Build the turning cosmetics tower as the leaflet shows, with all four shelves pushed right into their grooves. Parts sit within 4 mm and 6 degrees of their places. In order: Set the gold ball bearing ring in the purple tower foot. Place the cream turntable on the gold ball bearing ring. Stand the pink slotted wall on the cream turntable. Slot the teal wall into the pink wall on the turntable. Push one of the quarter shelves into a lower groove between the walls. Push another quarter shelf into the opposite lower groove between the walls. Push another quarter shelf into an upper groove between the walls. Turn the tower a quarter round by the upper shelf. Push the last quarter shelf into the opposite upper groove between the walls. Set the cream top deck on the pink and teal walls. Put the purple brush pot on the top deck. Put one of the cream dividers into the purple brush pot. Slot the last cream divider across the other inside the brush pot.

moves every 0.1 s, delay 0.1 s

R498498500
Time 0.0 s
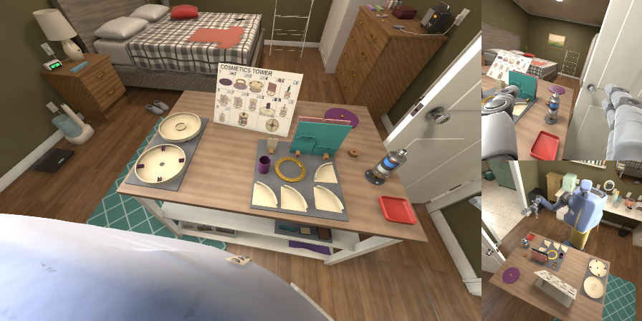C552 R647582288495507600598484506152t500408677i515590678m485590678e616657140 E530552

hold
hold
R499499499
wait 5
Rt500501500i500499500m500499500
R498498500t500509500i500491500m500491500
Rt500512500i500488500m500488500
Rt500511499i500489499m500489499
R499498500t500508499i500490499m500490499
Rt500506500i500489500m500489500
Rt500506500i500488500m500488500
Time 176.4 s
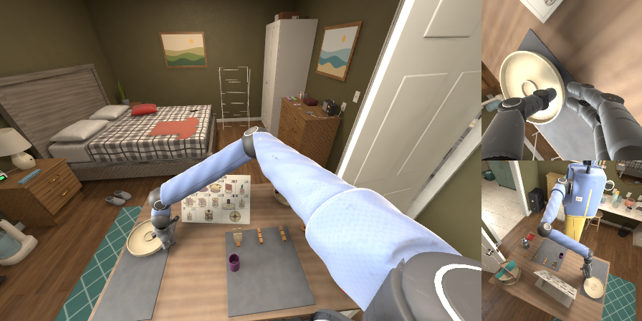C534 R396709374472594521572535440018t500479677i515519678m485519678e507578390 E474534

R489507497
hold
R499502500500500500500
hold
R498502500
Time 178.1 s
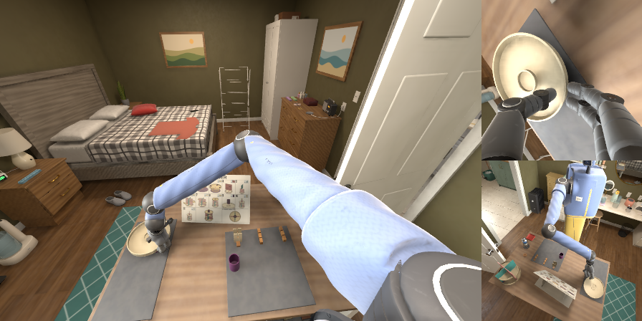C534 R392713373473594519577533446018t500479677i515519678m485519678e501580388 E474534

R499517502
R499511500
hold
hold
hold
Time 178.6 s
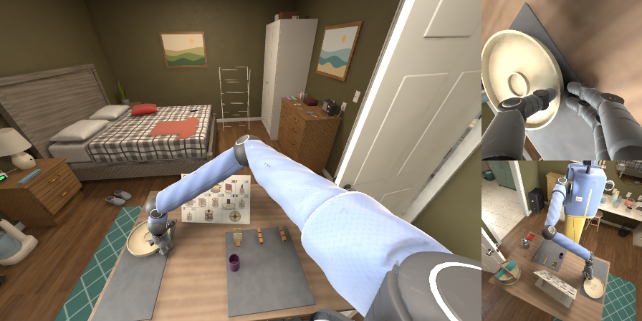C534 R392719373472594519577534446018t500479677i515519678m485519678e502584387 E474534

Rt500506500i500495500m500495500
hold
Rt500506500i500495500m500495500
Rt500506500i500495500m500495500
Rt500506500i500495500m500495500
Rt500500499i500495500m500495500
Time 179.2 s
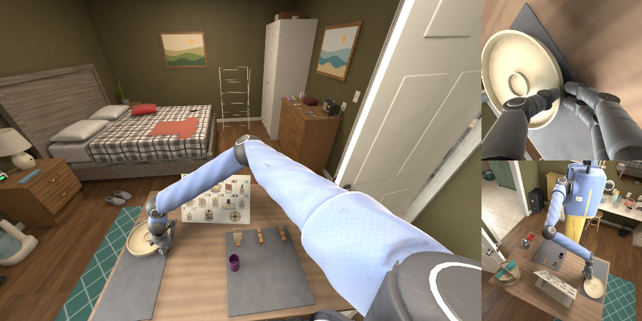C534 R392719373472594519577534446005t500486677i515513678m485513678e502584387 E474534

Ri500495500m500498500
Rt500508497i500497498m500496498
R498502501t500520492i500490495m500489495
Rt500529486i500483491m500482491
Rt500528484i500480489m500479489
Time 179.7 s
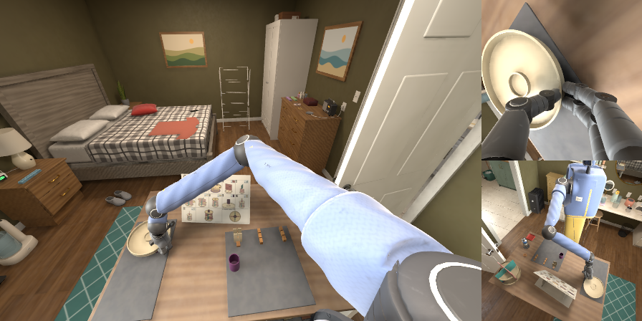C534 R392719373472594519577534446000t500490676i515510678m485510678e501584387 E474534

R499497501t500527485i500479490m500478489
R499486501
R502476502e520478510
R509471503500501500500e526474512
R521468506500503500500e534472513
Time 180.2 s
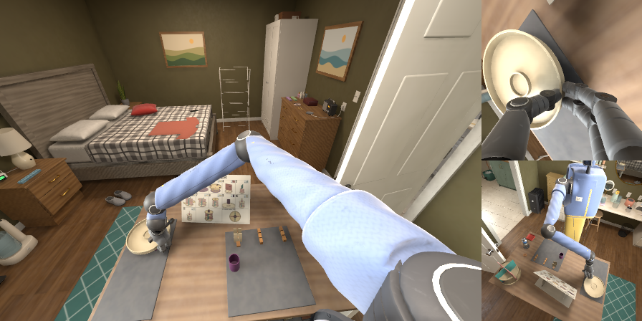C534 R395710373473594519577533446000t500491676i515510677m485510678e504578389 E474534

R533468508500504500500e547473515
R544466511500505500500e557471515
R550466512500506500500e563469514
R552463513500507500500
R553463512500507499500
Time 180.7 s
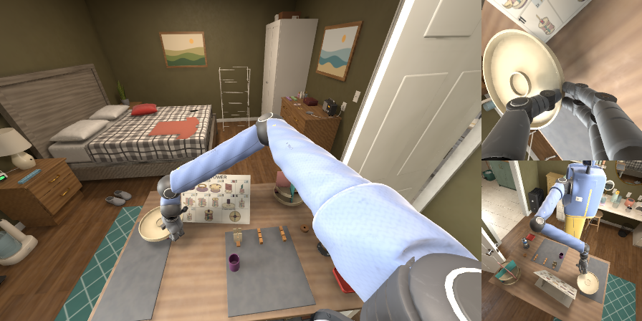C534 R414693378474594522572534440000t500491676i515510677m485510678e520566394 E474534

R553463512499507499500
R552463512499507499500e571469501
R553462513500507499500e570469498
R553462513500507499500e572471494
R553462513500507499500e577471490
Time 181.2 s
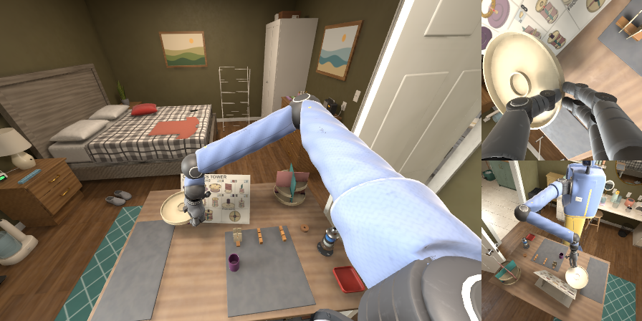C534 R443673384477594524564533431000t500491676i515510677m485510678e548551396 E474534

R554464512499507499500e578476486
R554466513499507499500e578480482
R555469514500507499500e581484478
R558472516500507499500e584489473
R559475517500507499500e586493468
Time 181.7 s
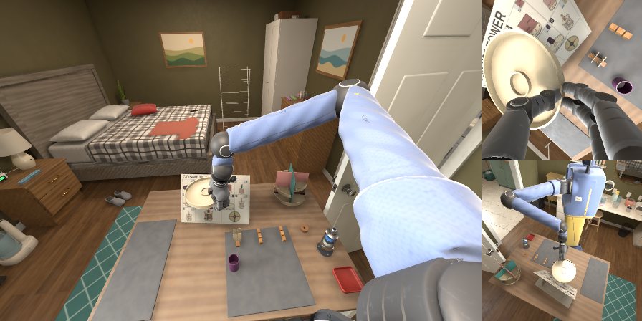C534 R472654390481595526555532423000t500491676i515510677m485510678e579538390 E474534

R560480519500507499500e585500464
R562484520500507499500e586505459
R561487522500507499500e583508456
R562492522501507499500e582514452
R562496522501507499500e577520450
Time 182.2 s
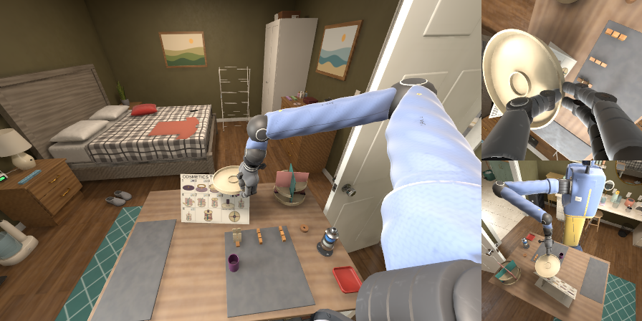C534 R504644400485595527546531417000t500491676i515510677m485510678e612535376 E474534

R562498523501507499500e573524448
R562500523501507499500e568524446
R562501524501507499500e562525446
R560503526501507500500e557528446
R559505528501507500500e549526449
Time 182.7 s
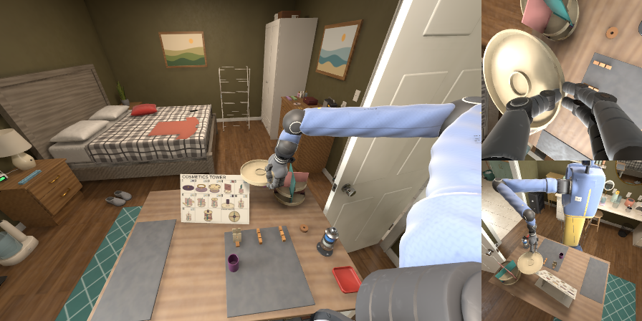C534 R537644412488595529535531412000t500491676i515510677m485510678e639543357 E474534

R558509530501507499500e542523453
R556510534502508499500
R554512537502508500500
R552514538502507500500
R548515536502506499500
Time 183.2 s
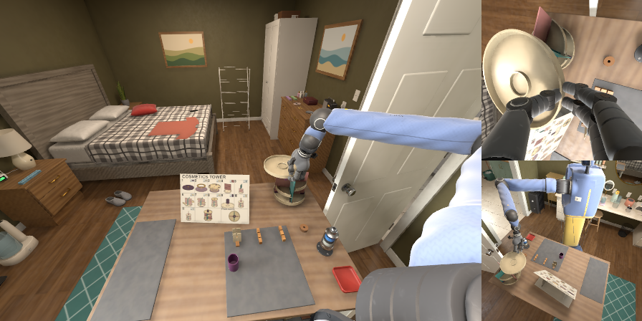C534 R570649432492595531522532408000t500491676i515510677m485510678e655552340 E474534

R543513533502506499500
R532515526502505500500
R518519516502503500500t500526486i500479489
R507522507
R500520503e505505492
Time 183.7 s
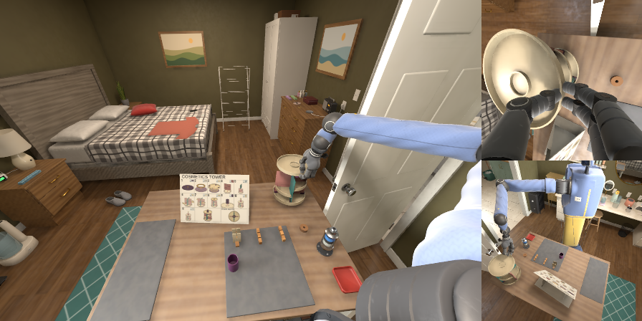C535 R585658442494595532516532407000t500490676i515509677m485510678e656555337 E474534

R497515500e506503492
R496507500
hold
hold
R498501500501500500500
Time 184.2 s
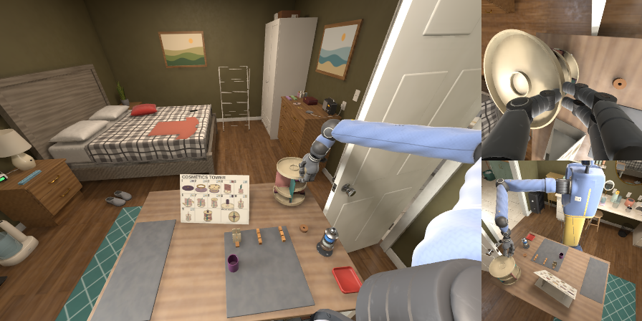C534 R585663442494594533516533407000t500490676i515509677m485510678e656555337 E474534

hold
hold
hold
hold
hold
hold
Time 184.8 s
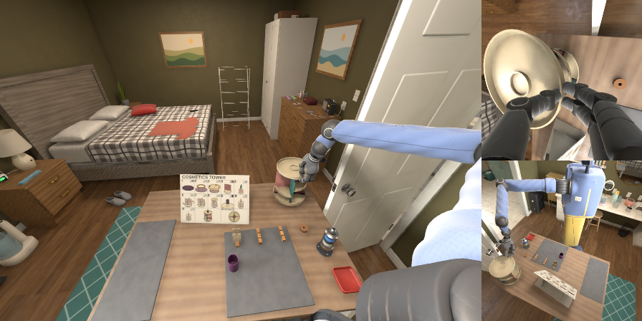C534 R585663442495594533516533407000t500490676i515509677m485510678e656555337 E474534

hold
hold
R497499500
R496499500
hold
hold
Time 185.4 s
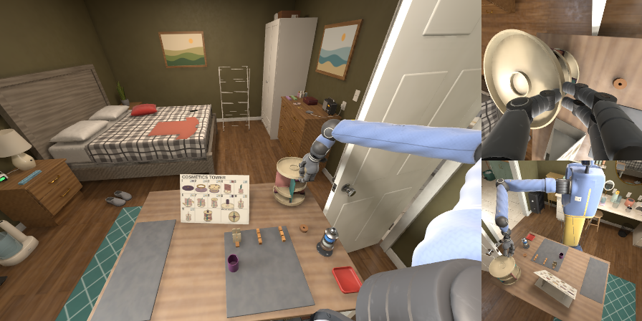C534 R585662442494594533516534407000t500490676i515509677m485510678e656555337 E474534

hold
R497501501501500500500
R497503501502500501500
R497505501
R497506501502499501500
R497506501502499501500
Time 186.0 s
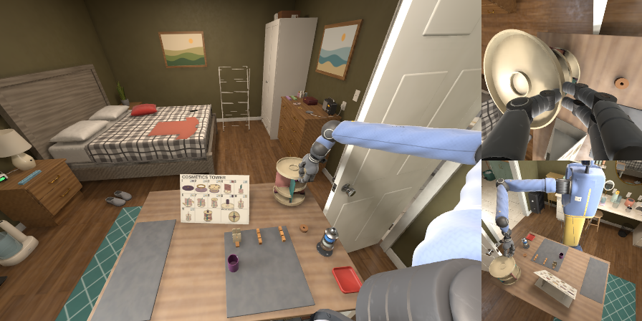C534 R584664443494594534516535408000t500490676i515509677m485510678e656556337 E474534

R498506500
R497506500
R497506500
R497506501501500500500
R498506501
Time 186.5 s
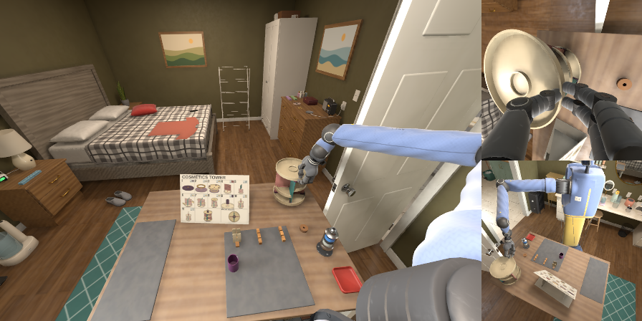C534 R584666443493593535517536408000t500490676i515509677m485510678e657556337 E474534

R498506500
R498506500
R499499500
hold
hold
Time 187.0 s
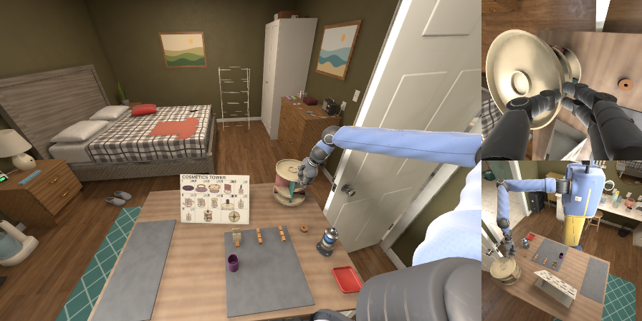C534 R584667443492593536517537408000t500490676i515509677m485509677e657557337 E474534

R497502501
hold
hold
hold
R497502500
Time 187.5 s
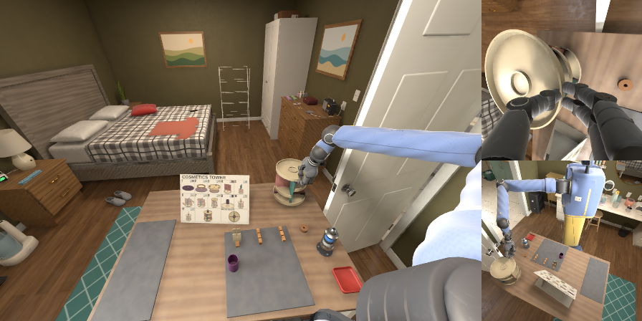C534 R584668443493593536517536408000t500490676i515509677m485509677e657557336 E474534

R497505501
R497505501
R499500500
hold
hold
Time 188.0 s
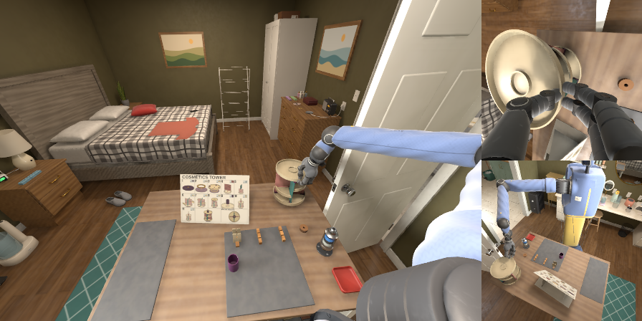C534 R584668443492593536517537408000t500490676i515509677m485509677e657557337 E474534

hold
R498500501501500500500
hold
R497501500
R497502499
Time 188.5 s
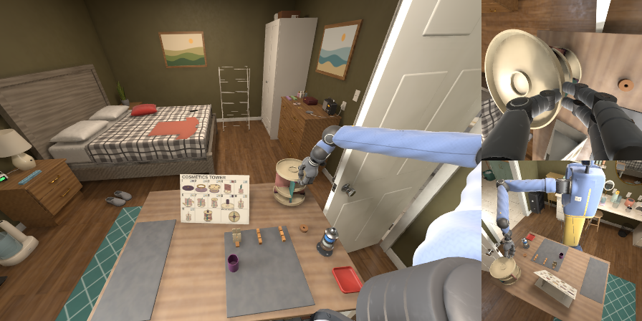C534 R584668443492593536517537409000t500490676i515509677m485509677e657557336 E474534

R497504500
R498506500
R499500500
hold
hold
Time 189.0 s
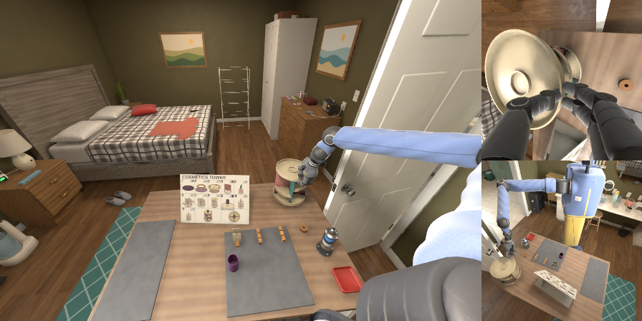C534 R584668443492593537517537409000t500490676i515509677m485509677e658557336 E474534

hold
R497500501
hold
R497501500
R497503500
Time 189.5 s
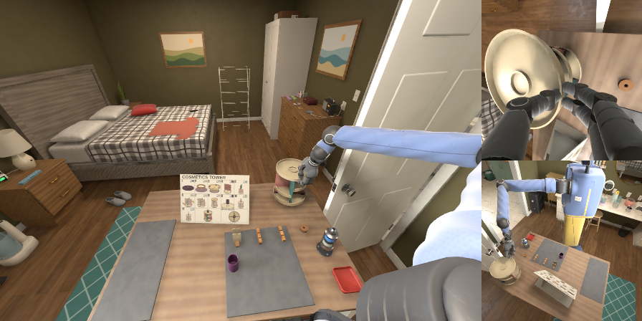C534 R584668443492593536517537409000t500490676i515509677m485509677e657557336 E474534

R498505500
R497505500
R499499500
R499499501
hold
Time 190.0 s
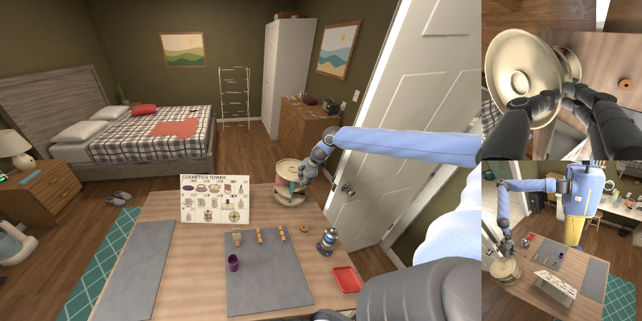C534 R584667443492593537517537409000t500490676i515509677m485509677e657557337 E474534

hold
hold
R498500500501500500500
R498501499
R497503499
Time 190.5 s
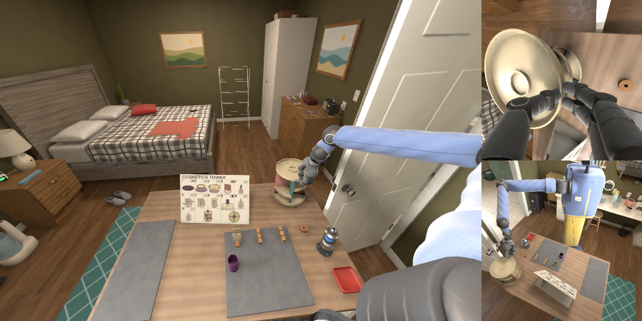C534 R584667443492593536517537409000t500490676i515509677m485509677e657557336 E474534

R497505500
R499500500
R499499500
hold
hold
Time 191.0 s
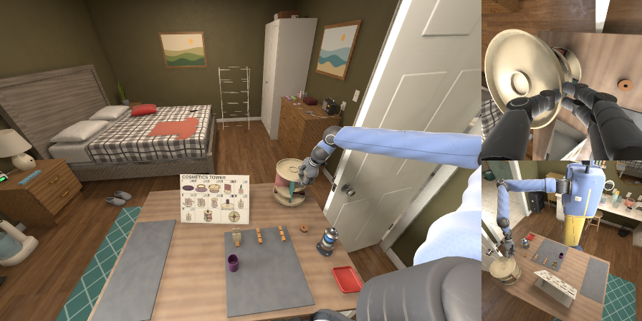C534 R585667443492593537517538409000t500490676i515509677m485509677e658557336 E474534

hold
hold
hold
R496498500
R495497500501500499500
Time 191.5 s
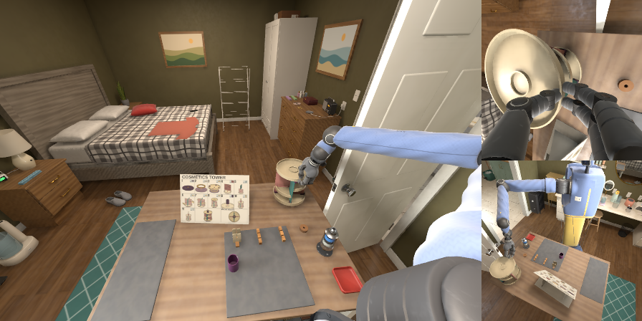C534 R584667443492593537517537409000t500490676i515509677m485509677e658557335 E474534

R495497499501501499500
R495499499501501499500
R496500499501501499500
hold
hold
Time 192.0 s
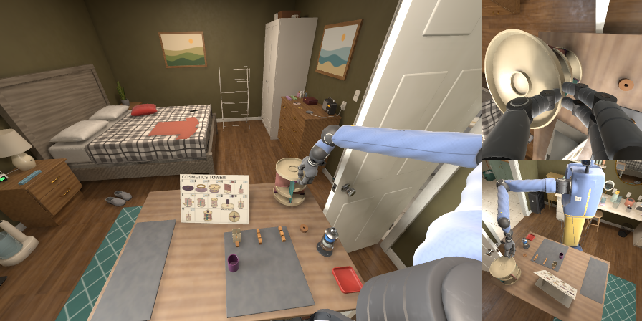C534 R583666442494592538516538409000t500490676i515509677m485509677e657557336 E474534

hold
hold
hold
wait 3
R497501500500500500500
R496501500
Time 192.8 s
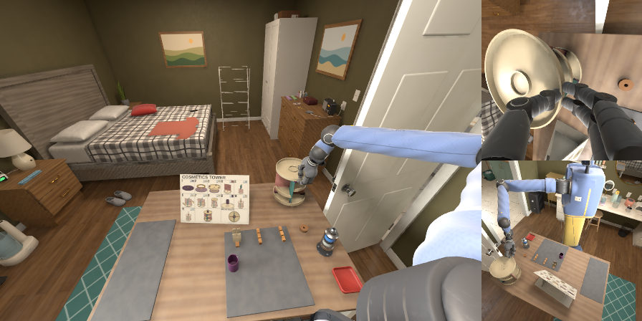C534 R583666442494593538516538409000t500490676i515509677m485509677e657557336 E474534

hold
R497501500500500500500
hold
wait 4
R499501501
R499503501500499501500
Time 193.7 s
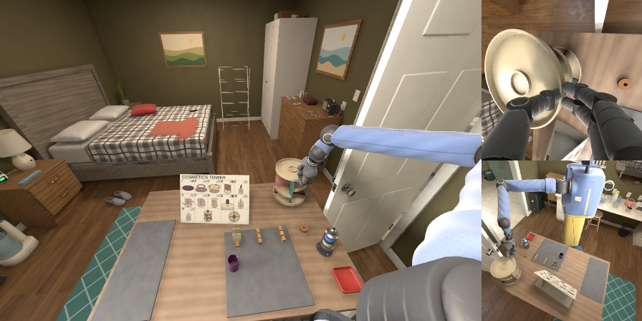C534 R583667442494593537516537409000t500490676i515509677m485509677e657557337 E474534

R499504501
R499505500
R498505500
R498506500
R498505501
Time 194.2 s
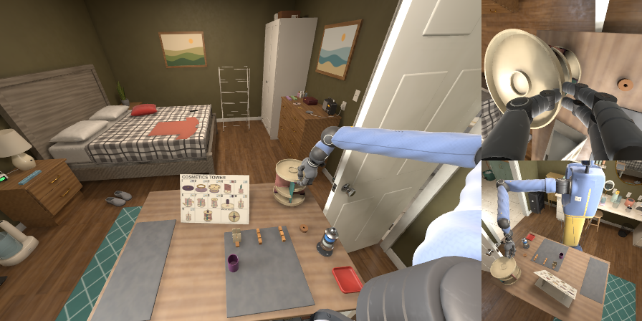C534 R583668442493593536517537409000t500490676i515509677m485509677e657557337 E474534

R498505501
R498505500
R498506500
R497505500
hold
